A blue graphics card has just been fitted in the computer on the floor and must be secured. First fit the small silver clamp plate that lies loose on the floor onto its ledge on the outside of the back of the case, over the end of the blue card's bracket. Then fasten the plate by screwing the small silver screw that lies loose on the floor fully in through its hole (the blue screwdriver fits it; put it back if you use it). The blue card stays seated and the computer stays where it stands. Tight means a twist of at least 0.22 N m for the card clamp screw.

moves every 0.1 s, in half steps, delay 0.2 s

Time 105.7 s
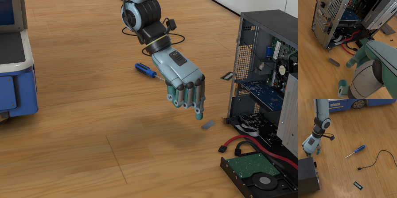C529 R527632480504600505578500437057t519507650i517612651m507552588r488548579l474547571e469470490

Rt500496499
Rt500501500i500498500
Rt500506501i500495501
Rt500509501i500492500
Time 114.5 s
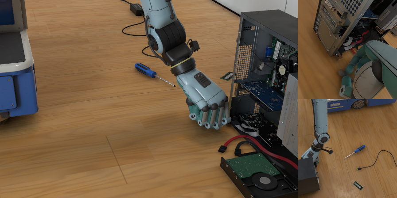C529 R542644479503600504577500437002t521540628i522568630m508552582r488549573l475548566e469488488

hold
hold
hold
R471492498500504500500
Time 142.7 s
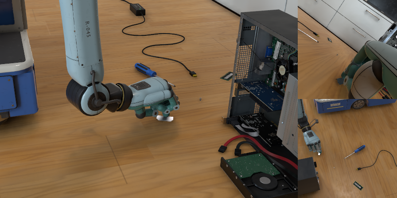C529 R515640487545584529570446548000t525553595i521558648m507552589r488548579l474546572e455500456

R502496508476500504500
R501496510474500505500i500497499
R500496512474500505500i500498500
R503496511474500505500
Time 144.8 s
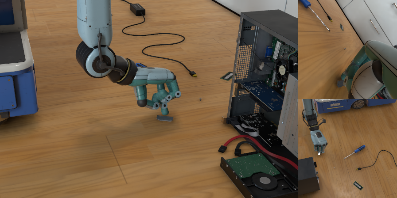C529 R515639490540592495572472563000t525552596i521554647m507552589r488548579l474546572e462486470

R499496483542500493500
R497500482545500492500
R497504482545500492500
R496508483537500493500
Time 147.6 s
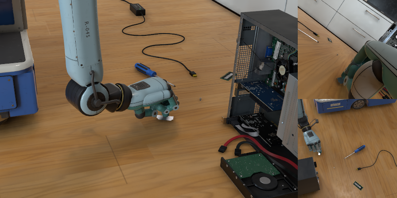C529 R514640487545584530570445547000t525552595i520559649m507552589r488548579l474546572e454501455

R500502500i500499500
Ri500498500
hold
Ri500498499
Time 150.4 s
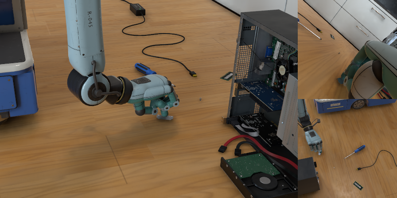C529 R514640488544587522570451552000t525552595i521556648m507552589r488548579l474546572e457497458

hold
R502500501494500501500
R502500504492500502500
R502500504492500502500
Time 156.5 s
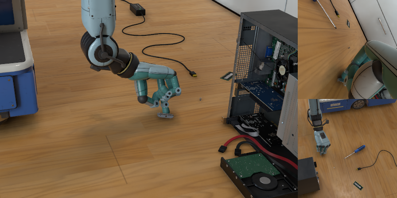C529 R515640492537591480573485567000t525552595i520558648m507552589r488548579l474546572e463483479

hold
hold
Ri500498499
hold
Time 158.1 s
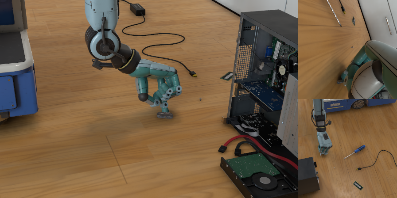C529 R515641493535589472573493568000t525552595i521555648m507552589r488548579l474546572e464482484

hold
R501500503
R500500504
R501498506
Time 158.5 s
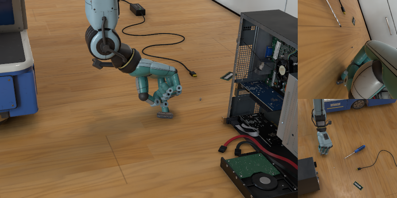C529 R515640493535589472573493568000t525552595i521555648m507552589r488548579l474546572e464482484

R501498506
R501496506
R500494507
hold
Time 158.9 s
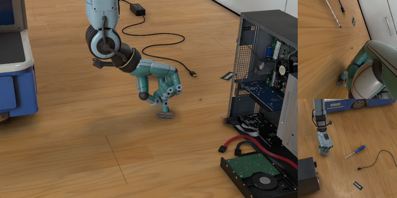C529 R516640494535589472573493568000t525552595i521555648m507552589r488548579l474546572e464481485

hold
hold
hold
R501484498503508502500
R501472494510518504500
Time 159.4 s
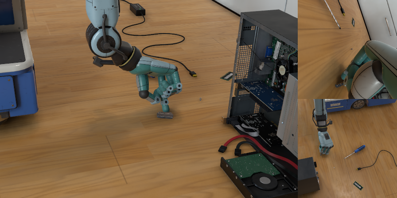C529 R516640494535589472573493568000t525552595i521555648m507552589r488548579l474546572e464481486

R504468490516530505500
R502476489519536507500
R503486488521540508500
R503490488521542508500
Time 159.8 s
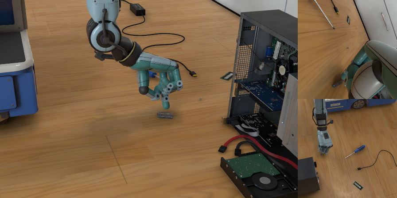C529 R516636494531591473579491560000t525552595i521555648m507552589r488548579l474546572e465478486

R504492486523542509500
R504494486523542509500
R502494485523542509500
R501494487521542508500
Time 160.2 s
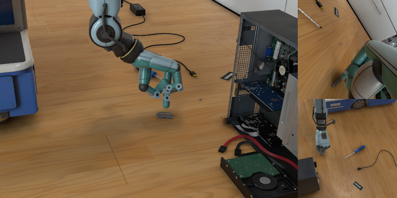C529 R516635492520596480592489537000t525552595i521555648m507552589r488548579l474546572e466474487

R501492487521542508500
R501492487521542508500
R502492485521542508500
R501494484521542508500
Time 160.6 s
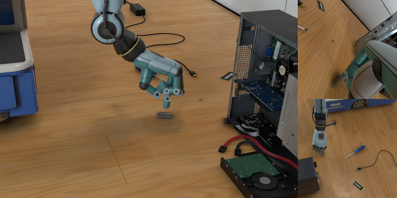C529 R516634490512599488598490514000t525552595i521555648m507552589r488548579l474546572e467472487

R501494484523542509500
R501494487521540508500
R502496489515530507500
hold
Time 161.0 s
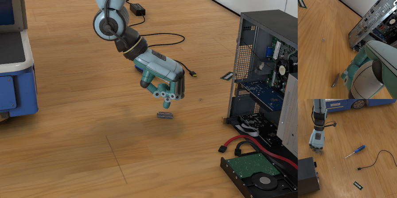C529 R515633488506600498599494491000t525552595i521555648m507552589r488548579l474546572e468470486

hold
R500498500
hold
R500498500500500500500
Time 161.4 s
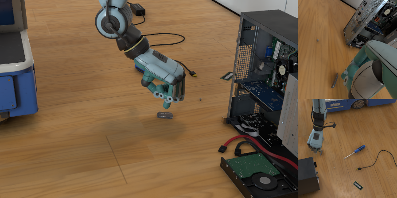C529 R515633487504600501599496483000t525552595i521555648m507552589r488548579l474546572e468469486

hold
Ri499502501
Rt500501508i499510503
R500500500t498493532i497533505
Rt495466550i497547504
Rt494438541i499554497l501500499
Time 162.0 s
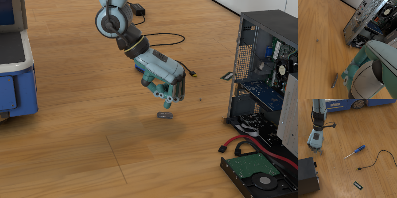C529 R515633487504600501599496483000t525553600i520562650m507552589r488548579l474546572e468469486

hold
Rt498468501
Rt499489497i500510497
hold
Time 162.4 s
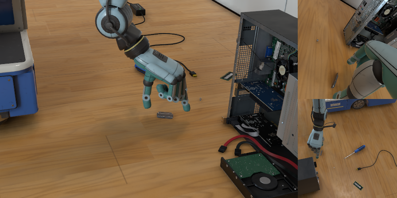C529 R515633487504600501599496483072t519494649i518616650m507552589r488548579l474546571e468469486

Rt500502500i500501499
Rt500507501i500496500
Rt500510501i500493500
Rt500511501i500493499
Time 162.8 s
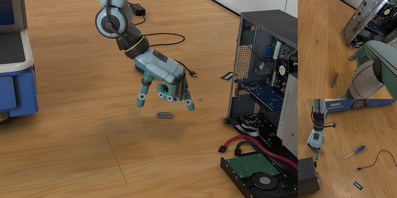C529 R515633487504600501599496483077t518490647i518617650m507552589r488547579l474546571e468469486

Rt500511500
Rt500511500i500495499
Rt500509499i500493500
Rt500509494i500491496
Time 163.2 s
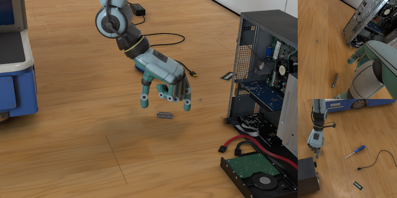C529 R515633487504600501599496483058t518504648i518608649m507552589r488547579l474546571e468469486

Rt500510486i500489490
Rt500510484i500490485
Rt500505490i500493487
Rt501504493i500497492
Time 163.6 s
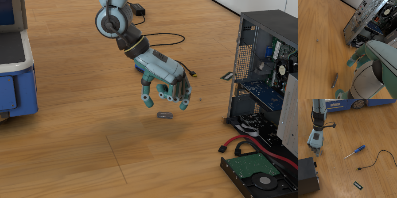C529 R515633487504600501599496483037t518518639i519595642m507552589r488547579l474546571e468469486

Rt501502496i501498495
hold
hold
hold
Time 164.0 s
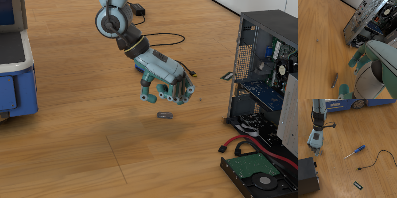C529 R515633487504600501599496483029t519523628i519588630m507552589r488547579l474546571e468469486

hold
R500518500
R500536500
R500554500
R498556499
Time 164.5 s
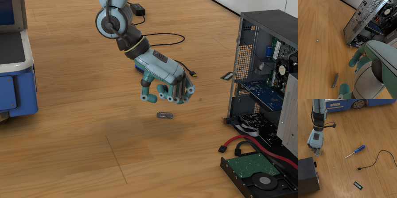C529 R516635487504600501599496484029t519523628i520588629m507552589r488547579l474546571e468471486

R500542500
hold
hold
hold
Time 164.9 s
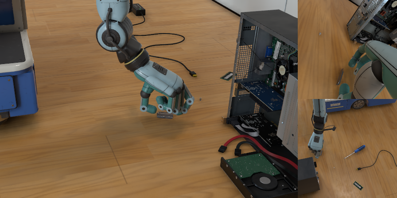C529 R515642487503600501599497484029t519523628i520588629m507552589r488547579l474546571e466479486

hold
R497506501500498500500
R497510501500496500500
R496514500500494500500
R497514501500494500500
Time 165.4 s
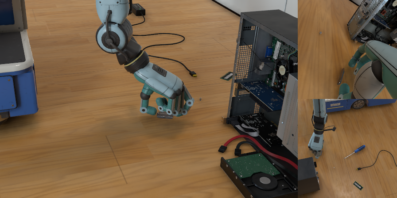C529 R515643487504600501599496484029t519523628i520588629m507552589r488547579l474546571e465479486

R497510501
hold
hold
hold
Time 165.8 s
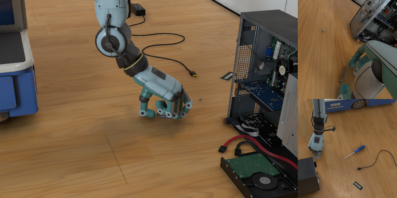C529 R515645487504600501599497487029t519523628i520588629m507552589r488547579l474546571e465481485

R500500500
hold
hold
R501498503
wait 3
R502500501
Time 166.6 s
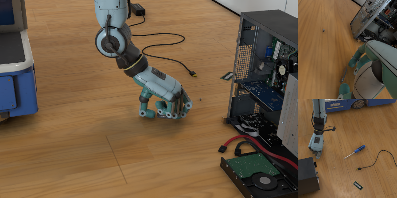C529 R515645488504600501599497487029t519523628i520588629m507552589r488547579l474546571e465481485

R502502501
R502504501
R500506500
R500508500
R498508499
R500508500
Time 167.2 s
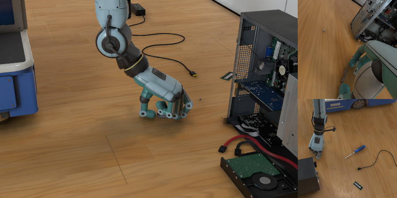C529 R515645488504600501599497487029t519523628i520588629m507552589r488547579l474546571e465482485

R500500500
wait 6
R500502500501498498500
hold
hold
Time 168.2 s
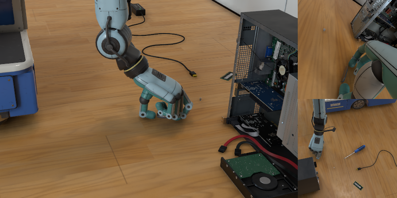C529 R515646488503600501599497487029t519523628i520588629m507552589r488547579l474546571e465482485

hold
R500502500500500500500
hold
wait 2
R500500500
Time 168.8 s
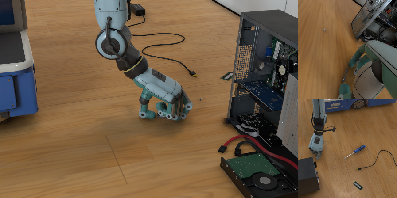C529 R515646488504600501599497487029t519523628i520588629m507552589r488547579l474546571e464483485

R500498500
R499498497t499500500
hold
hold
Rt501500500
Rt501500500
R500502500
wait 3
Rt500502500i500498500
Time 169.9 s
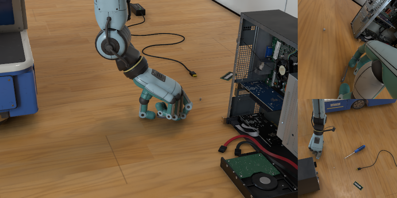C529 R515646488504600501599496488029t519524628i520588629m507552589r488547579l474546571e464483485

Rt500505500i500495500
hold
Rt501504500i501495500
Rt501503500i501495500
Ri501495500
R500502500t500499500i500499499m500500499r500500499
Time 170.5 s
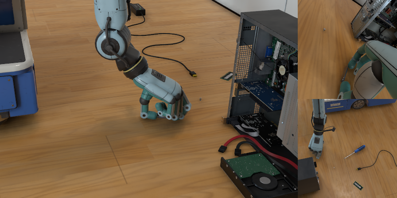C529 R515646488504600501599496488022t520528628i520582630m507552589r488547579l474546571e464483485

Rt500502499i500497498m500500496r500500497l501501498
Rr500500496l501501497
R500502500t500504499i501495499m500500496l501501497
Rm500500496r500500496l501501497
Rm500500496l501501497
Rm500500496r500500497
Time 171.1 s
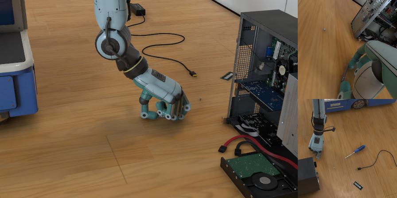C529 R515646488504600501599496488021t520528628i520583630m507552584r488547575l475547567e464483485

Rm500500496r500501497l500500497
hold
Rm500501498r500501498l500501498
hold
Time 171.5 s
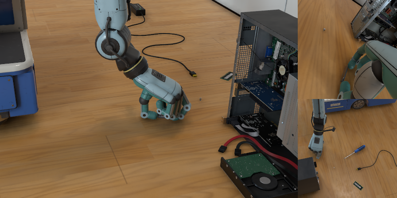C529 R515646488504600501599496488021t520528628i520583630m507552578r488548571l475548564e464483485

R500498500m500501499r499501498l500501499
R500494500
R500488500
R500484500
R500480500
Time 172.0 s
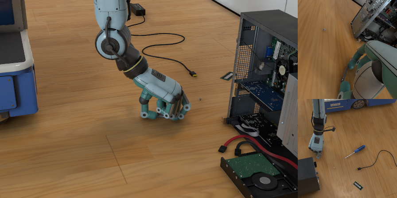C529 R515645488504600501599496488022t520528628i520583630m507553577r488549568l474549562e465482485

hold
hold
hold
R500498500
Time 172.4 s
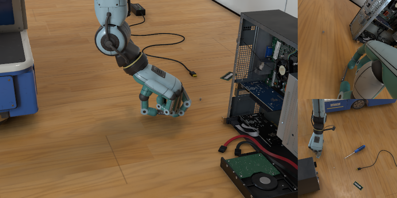C529 R515643488504600501599496488022t520528628i520583630m507553577r488549568l474549562e465479485

hold
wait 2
R498492499493490500500
R499486497486478501500
R499478497479468499500
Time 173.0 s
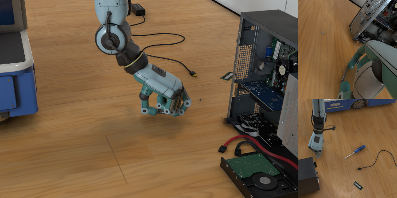C529 R515643488504600501599496488022t520528628i520583630m507553577r488549568l474549562e465479485

R498476496475462499500
R498474496475460499500
R499476494475460499500
R499474494475462499500
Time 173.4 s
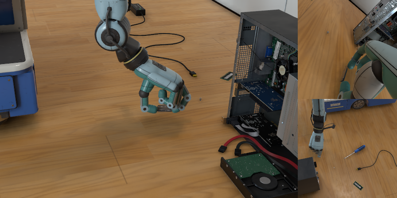C529 R515639487505599490600495507022t520528628i520583630m507553577r488549568l474549562e466476485

R499474494473462498500
R499474494473462498500
R500474496473462498500
R499476494473462498500
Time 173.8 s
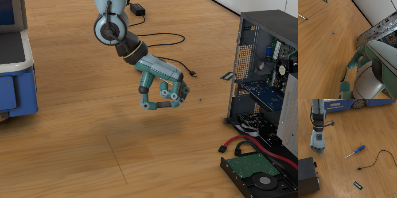C529 R515635485510597477596497528022t520528628i520583630m507553577r488549568l474549562e467472485

R499478494473462498500
R501476494473462498500
R503476495473462498500
R504476493473464498500
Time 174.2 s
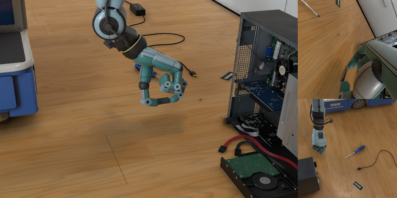C529 R515632484516593467589500545022t520528628i520583630m507553577r488549568l474549562e468469484

R508478495473464495500
R510478495473464495500
R509480494473464495500
R510480495472462497500
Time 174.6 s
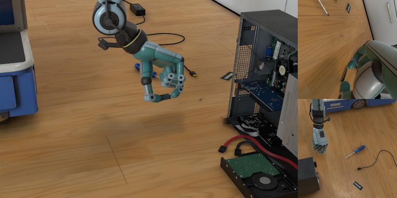C529 R516627483527586457578507563022t520528628i520583630m507553577r488549568l474549562e468466484

R513480494472464497500
R517480496473464495500
R517482496473464495500
R517482496473464495500
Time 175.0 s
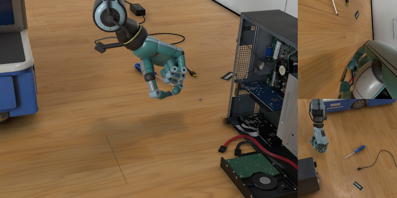C529 R519624481538579451564516575022t520528628i520583630m507553577r488549568l474549562e469463484

R518484497471464494500
R518486497471464494500
R520486498471464494500
R520486498471464494500
